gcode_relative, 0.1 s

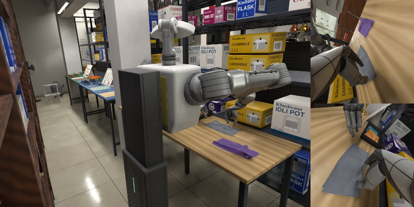R 634 82 51, -6 -6 -100, 10 99 -6, 25, tips 14 22 134, 16 80 136, 7 47 81, -11 43 71. L 532 250 78, 47 0 -88, 0 100 0, 21, tips 14 -25 134, 16 -77 136, 7 -47 80, -11 -43 71. Base. Camera -484 -735 597, 50 82 -28, 84 -54 -6

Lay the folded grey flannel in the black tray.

T1 G91 G1 X-0.2 Y10.4 Z0.4 A1.1 B-0.2 C0.9 S25.4
